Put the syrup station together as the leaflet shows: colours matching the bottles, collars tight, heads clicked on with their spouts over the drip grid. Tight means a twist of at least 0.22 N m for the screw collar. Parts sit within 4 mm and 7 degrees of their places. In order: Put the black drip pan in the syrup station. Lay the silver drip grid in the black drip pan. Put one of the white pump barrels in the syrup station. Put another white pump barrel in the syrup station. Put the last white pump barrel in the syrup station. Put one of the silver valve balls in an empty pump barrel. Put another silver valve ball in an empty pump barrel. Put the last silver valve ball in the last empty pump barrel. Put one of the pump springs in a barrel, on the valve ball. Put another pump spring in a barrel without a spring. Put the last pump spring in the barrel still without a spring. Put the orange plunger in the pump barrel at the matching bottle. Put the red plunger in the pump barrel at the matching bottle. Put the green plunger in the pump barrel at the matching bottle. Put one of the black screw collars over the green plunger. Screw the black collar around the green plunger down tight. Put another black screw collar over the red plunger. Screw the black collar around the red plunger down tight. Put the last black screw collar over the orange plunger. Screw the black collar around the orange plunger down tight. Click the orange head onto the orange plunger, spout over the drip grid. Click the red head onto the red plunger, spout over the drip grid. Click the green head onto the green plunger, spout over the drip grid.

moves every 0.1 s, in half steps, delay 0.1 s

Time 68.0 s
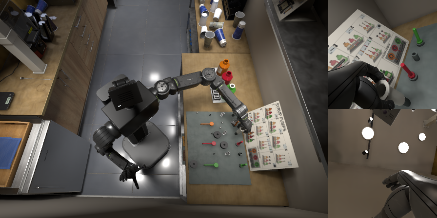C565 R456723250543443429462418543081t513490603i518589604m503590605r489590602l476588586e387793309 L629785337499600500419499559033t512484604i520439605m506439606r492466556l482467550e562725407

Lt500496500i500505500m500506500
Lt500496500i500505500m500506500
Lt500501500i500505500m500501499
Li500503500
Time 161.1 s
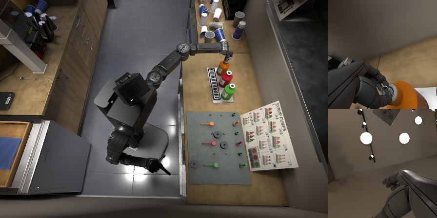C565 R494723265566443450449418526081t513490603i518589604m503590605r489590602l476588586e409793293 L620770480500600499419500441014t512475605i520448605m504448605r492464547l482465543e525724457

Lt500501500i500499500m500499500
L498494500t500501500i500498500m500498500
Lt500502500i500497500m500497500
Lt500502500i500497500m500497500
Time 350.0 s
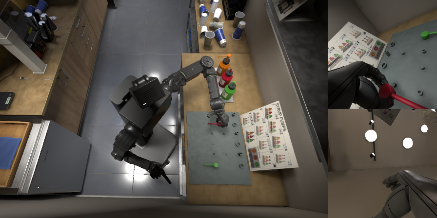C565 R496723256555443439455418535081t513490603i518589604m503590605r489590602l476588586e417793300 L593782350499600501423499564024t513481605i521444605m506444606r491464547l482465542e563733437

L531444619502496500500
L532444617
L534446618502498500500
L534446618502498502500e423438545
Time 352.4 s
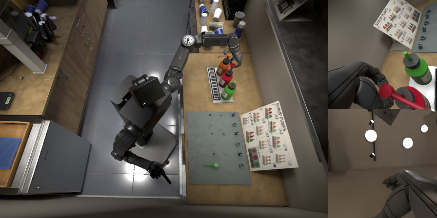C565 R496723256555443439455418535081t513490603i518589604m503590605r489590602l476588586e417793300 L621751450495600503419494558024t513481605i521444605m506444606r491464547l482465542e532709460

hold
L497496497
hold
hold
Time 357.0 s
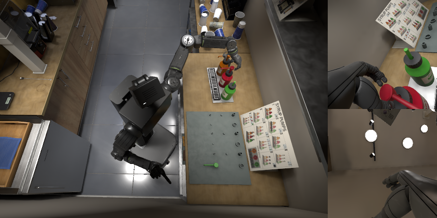C565 R496723256555443439455418535081t513490603i518589604m503590605r489590602l476588586e417793300 L621757450495600500414496552042t512489605i521435606m506434606r492465549l482467544e531709460

L488444459r500500503
L480444420500502498500r500500502
L471454387r500500502
L466468372498504498500l501500501
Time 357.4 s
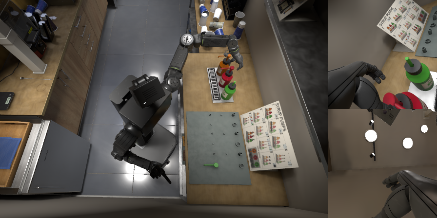C565 R496723256555443439455418535081t513490603i518589604m503590605r489590602l476588586e417793300 L620749445495600500414496552055t512495605i520427605m506427605r492466553l482467549e530707460

L466492366498504500500
L466512366498506500500
L468530366
L468538366498506500500
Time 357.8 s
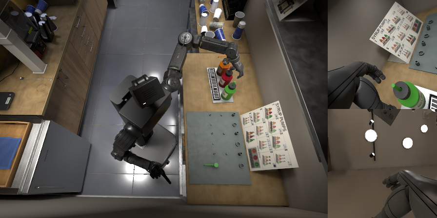C565 R495723256555443439455418535081t513490603i518589604m503590605r489590602l476588586e417793300 L615747423496600501415496553055t512495605i520427605m506427605r492466555l482467550e528704460

L468542366
L465544368496504499500
L465544370496504499500
L467544370498506498500
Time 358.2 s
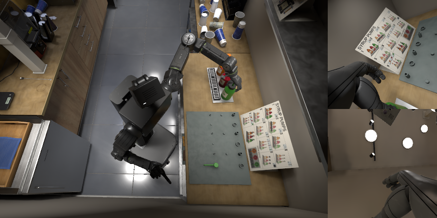C565 R496723256555443439455418535081t513490603i518589604m503590605r489590602l476588586e417793300 L610754400496600501417496555055t512495605i520427605m506427605r492466555l482467550e534704458

L467544370498506498500
L467544370
L467544370498504500500
L467542370
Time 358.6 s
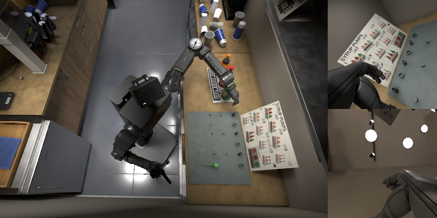C565 R496723256555443439455418535081t513490603i518589604m503590605r489590602l476588586e417793300 L605762378497600501418497557055t512495605i520427605m506427605r492466555l482467550e546712453

L467542370498504500500
L467542370498504498500
L466542372498504498500e570588405
L466544372498504498500e561584397
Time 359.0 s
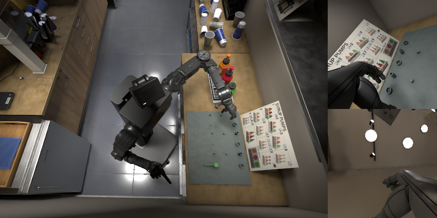C565 R496723256555443439455418535081t513490603i518589604m503590605r489590602l476588586e417793300 L600769355497600500419497559055t512495605i520427605m506427605r492466555l482467550e560728441

L466544372e557564389
L464544372498504500500e549550386
L464544372498504498500e547522385
L464544372498506498500e542506380
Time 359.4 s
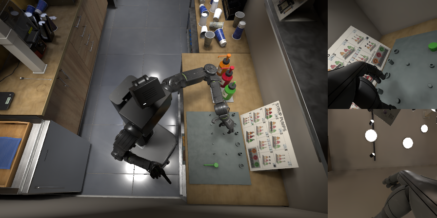C565 R496723255555443439455418535081t513490603i518589604m503590605r489590602l476588586e417793300 L595777333498600500421498561055t512495605i520427605m506427605r492466555l482467550e571740423

L466546372e534504379
L468546374498504498500e523512376
L468546374498504500500e513510374
L468546374498504500500e503514374
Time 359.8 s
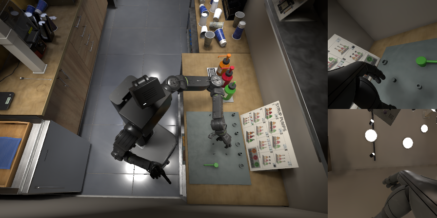C565 R496723255555443439455418535081t513490603i518589604m503590605r489590602l476588586e417793300 L590785310499600500422499563055t512495605i520427605m506427605r492466555l482467550e577742402

L469546377498504500500e492518376
L470544383498504498500
L476538405
L482528433
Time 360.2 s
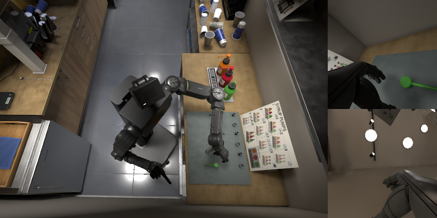C565 R496723255555443439455418535081t513490603i518589604m503590605r489590602l476588586e417793300 L585793289499600500424499565055t512495605i520427605m506427605r492466555l482467550e577745380

L490516463
hold
hold
hold
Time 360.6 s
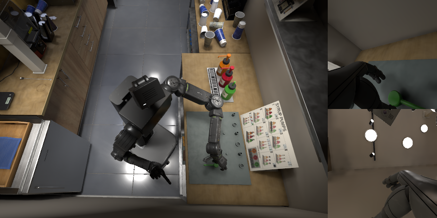C565 R495723255555443439455418535081t513490603i518589604m503590605r489590602l476588586e417793300 L583797279500600500424500565055t512495605i520427605m506427605r492466555l482467550e574747371

hold
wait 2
L499500504
L501500504
hold
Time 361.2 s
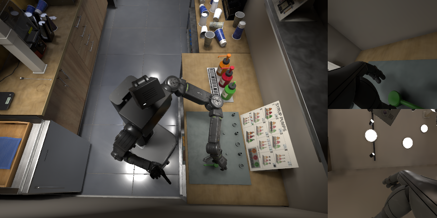C565 R495723255555443439455418535081t513490603i518589604m503590605r489590602l476588586e417793300 L583797279500600499424500565055t512495605i520427605m506427605r492466555l482467550e574747371

hold
hold
L499518504500502500500t500498500i500502500m500503500
L499536506t500496500i500505500m500505500
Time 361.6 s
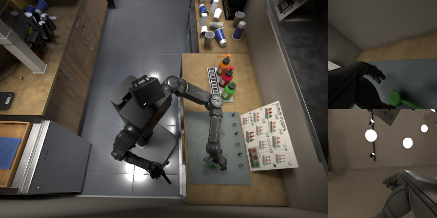C565 R495723255555443439455418535081t513490603i518589604m503590605r489590602l476588586e417793300 L583797280500600499424500565055t512495605i520427605m506427605r492466555l482467550e574747371

L499550506502502498500
L499548504t500496500i500505500m500505500
L498536502t500496500i500505500m500505500
L500522502t500496500i500505500m500505500
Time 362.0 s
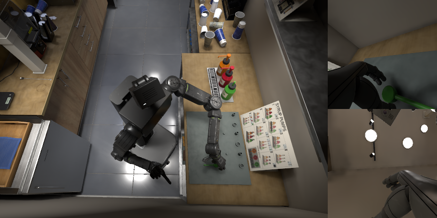C565 R495723255555443439455418535081t513490603i518589604m503590605r489590602l476588586e417793300 L583805280500600501425500566045t512490605i520433605m506433605r492466555l482467550e573751371

L498510502t500496500i500505500m500505500
Lt500496500i500505500m500505500
Lt500496500i500506500m500505500
L500498502t500495500i500506500m500505500
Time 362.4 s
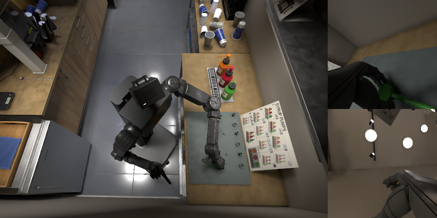C565 R495723255555443439455418535081t513490603i518589604m503590605r489590602l476588586e417793300 L583807280500600501425500566034t512486605i520439605m506439605r492466555l482467550e572752371

Lt500495500i500506500m500505500
Lt500495500i500506500m499500500
Lt500494499i499503499m500503499
Lt502483495i498508497m499508497r500500499l500500499
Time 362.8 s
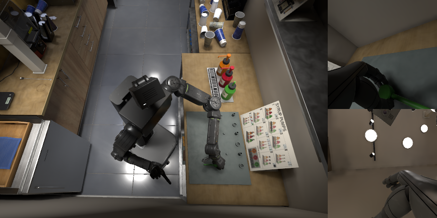C565 R495723255555443439455418535081t513490603i518589604m503590605r489590602l476588586e417793300 L583807280500600500425500566027t512483605i521444606m505441606r492466555l482467550e572752371

Lt502478493i498511496m500511496r500500498l500500498
Lt502479494
L498490502t502479494i499512497m500512496r500500498l501500498
L498482502r500500498l501500498
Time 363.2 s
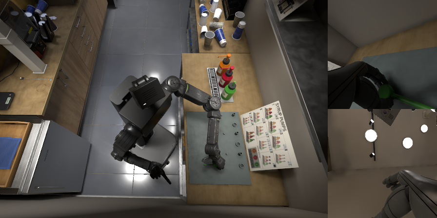C565 R495723255555443439455418535081t513490603i518589604m503590605r489590602l476588586e417793300 L583807280500600501425500566025t513481604i520444605m505442605r492466553l482467548e572752371

L498468502r500500498e508480500
L500458502
L500454502r500500498l500500498
L500458502
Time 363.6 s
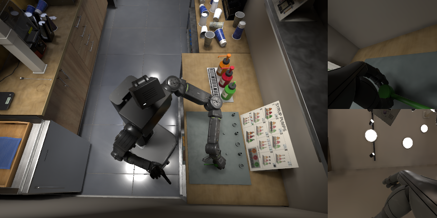C565 R495723255555443439455418535081t513490603i518589604m503590605r489590602l476588586e417793300 L583802280500600500425500566024t513481604i521445606m505443605r492466551l483467546e573750371

L498472502
Lr500500498l500499498
hold
hold
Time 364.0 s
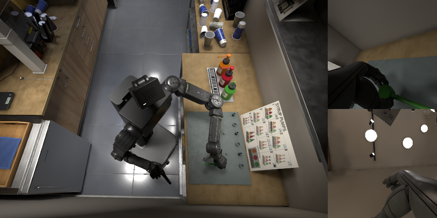C565 R495723255555443439455418535081t513490603i518589604m503590605r489590602l476588586e417793300 L583798280500600501425500566024t513481604i521445606m505443605r492466549l482466544e574747372

L504490519
L510478539500498500500r500499499l500499499
L519462572
L526452596500498502500t502477493i497512496
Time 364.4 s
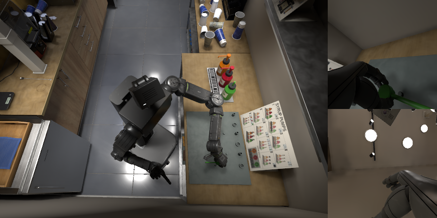C565 R495723255555443439455418535081t513490603i518589604m503590605r489590602l476588586e417793300 L584796284500600500424500566024t513481604i521445606m505443605r492465548l482465543e575747374

L532446615t502474492i497513496m499513495r499499499e521462611
L535442622t503472490i497515495m499514494e513458617
L535444624502498502500t503470489m499515494e505456620
L535446624r500499500e494456622
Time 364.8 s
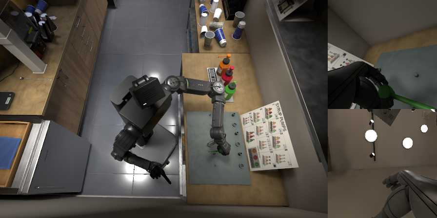C565 R496723255555443439455418535081t513490603i518589604m503590605r489590602l476588586e417793300 L590787303500600500424500565024t513481604i520445606m505443605r491464547l482465542e578741392

L534448626
L536450628502498500500
L536452628
L536454628502498502500
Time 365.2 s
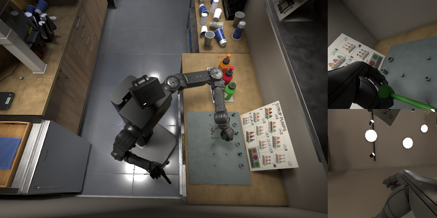C565 R496723255555443439455418535081t513490603i518589604m503590605r489590602l476588586e417793300 L596778325499600500423499564024t513480604i520445606m504443605r491464547l482465542e576734413

L536454628502498502500
L536456628
L536456628502498500500
L536456628502498500500
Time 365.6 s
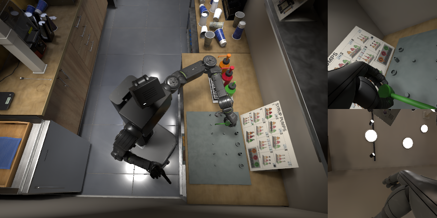C565 R496723256555443439455418535081t513490603i518589604m503590605r489590602l476588586e417793300 L602771347498600500423499563024t513480604i520445606m504443605r491464547l482465542e567727433

L536456628502496500500
L536458628t502471489
L536460628502498502500
L536460628502498502500
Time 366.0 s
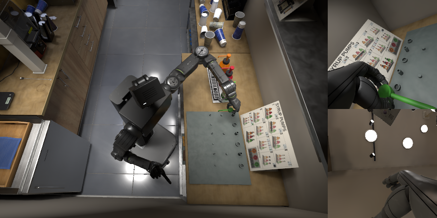C565 R496723256555443439455418535081t513490603i518589604m503590605r489590602l476588586e417793300 L608764369498600501422498562024t513480604i520445606m504443605r491464547l482465542e555721447

L536462628e439484544
L535462630502498500500
L533466630502498500500
L533468630
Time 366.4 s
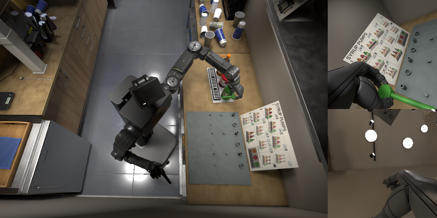C565 R496723256555443439455418535081t513490603i518589604m503590605r489590602l476588586e417793300 L615757391497600501421497562024t512480604i520445606m504443605r491464547l482465542e544717455

L534470626502498500500
L533472622
L526478600502498500500
L517484573502498500500t501471489i498516494
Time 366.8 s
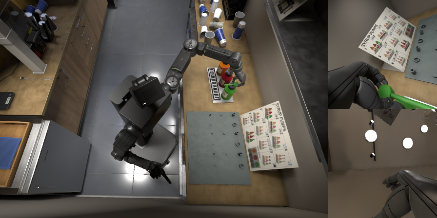C565 R496723256555443439455418535081t513490603i518589604m503590605r489590602l476588586e417793300 L621753413496600501421496561024t512480604i520445606m504443605r491464547l482465542e538716458

L510490541
hold
Lt502475491i498513495m501514494
Lt502480494i498511496m501511495
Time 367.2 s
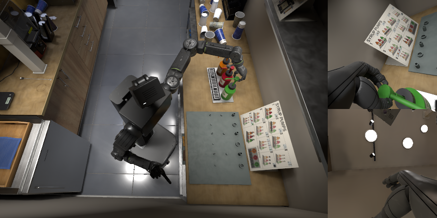C565 R496723256555443439455418535081t513490603i518589604m503590605r489590602l476588586e417793300 L623751421496600501420496560024t510480604i520445605m504443605r491464547l482465542e537715458

hold
Lt502478494i499510497m500510496
hold
L497498497
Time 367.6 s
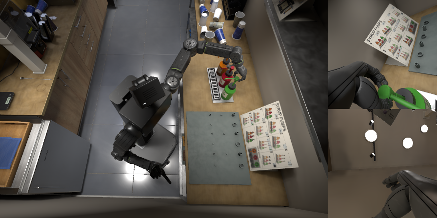C565 R496723256555443439455418535081t513490603i518589604m503590605r489590602l476588586e417793300 L623751420496600501420496560024t510482604i520446605m505443605r491464547l482465542e537715458

L495498495
hold
Lt504478494
hold
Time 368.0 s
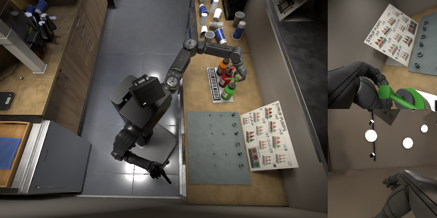C565 R496723256555443439455418535081t513490603i518589604m503590605r489590602l476588586e417793300 L622751420496600502420496560024t510481604i520446605m506443605r491464547l482465542e537715459

hold
L496500501500492500500
L496506501500488498500
L496514499500488498500
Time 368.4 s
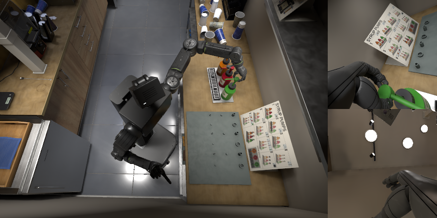C565 R496723256555443439455418535081t513490603i518589604m503590605r489590602l476588586e417793300 L622751420496600501419496559024t511481604i520446605m506443605r491464547l482465542e537715459

L496522499
L496526499
L496530499
L498528500
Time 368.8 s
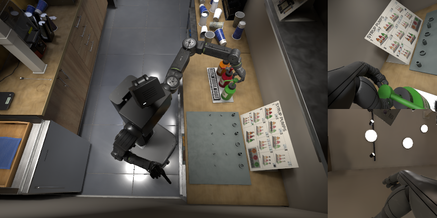C565 R496723256555443439455418535081t513490603i518589604m503590605r489590602l476588586e417793300 L622755420497600501417496555024t511481604i520446605m506443605r491464547l482465542e535715459

L498530500t504477493i498511496m499511496
L498524502t504474492i497513496m499512496
L498518502t505471490i497514495m499513495
L500500502t504470489m500514495
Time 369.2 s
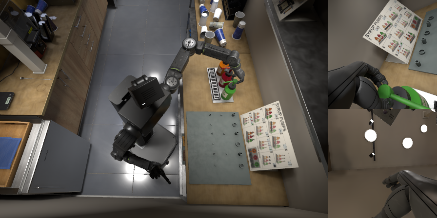C565 R495723255555443439455418535081t513490603i518589604m503590605r489590602l476588586e417793300 L622758420497600501417497555024t512481604i520446605m505443604r491464547l482465542e535715459

L500482502i498515495
L500470502
L498464500t503474491i499513495m500513495e504506499
L496472499t502479494i499511496m500510496
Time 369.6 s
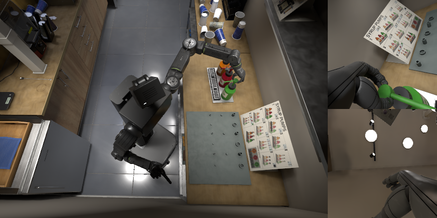C565 R496723256555443439455418535081t513490603i518589604m503590605r489590602l476588586e417793300 L622756420496600501417496555024t513481604i519445605m505443605r491464547l482465542e535715459

hold
L496488499500500500500t502476492i498513496m499512495
Lt503473491i497514496m499513495
Lt503470489i497516495m499515494
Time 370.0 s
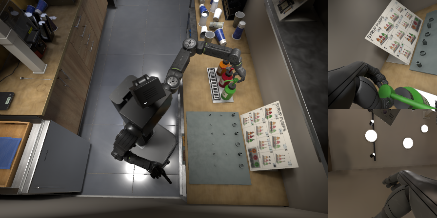C565 R496723256555443439455418535081t513490603i518589604m503590605r489590602l476588586e417793300 L622754420496600501417496555024t513481604i520445605m505443605r491464547l482465542e536716459

L494492499
L496500499500504500500i498516494
L496510499500506500500
L498516500500508500500
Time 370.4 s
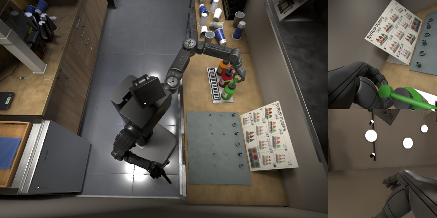C565 R496723256555443439455418535081t513490603i518589604m503590605r489590602l476588586e417793300 L622754420496600501417496556024t513480604i520445606m504443605r491464547l482465542e536716459

L498518500500508500500t502474491i498514495m501513494
L500512500t501479494i498511496m501511496
hold
Lm500510496
